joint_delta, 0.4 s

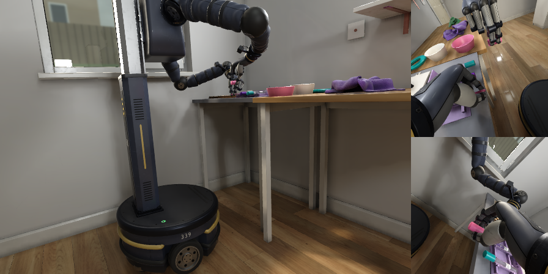R joints 47 54 -65 111 114 -55 -66, 389 -93 870, -6 33 -94, -18 93 33, 15, tips 16 30 125, 24 59 126, 6 60 125, -10 43 56, -22 42 51. L joints 27 14 -27 91 68 -89 -35, 451 26 806, -31 -17 -94, -25 96 -9, 0, tips 15 -36 124, 16 -54 125, 6 -44 67, -10 -40 59, -21 -40 54. Torso joints 672. Base. Camera -304 -1181 807, 41 89 -17, 90 -43 -6

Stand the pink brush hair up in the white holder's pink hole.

R500500500500500500500485t502513497i498492497m500497499r500500499l501500500 L476507497541495501519500t501492498i501508497m500500496r500499498l500499498 B500500500
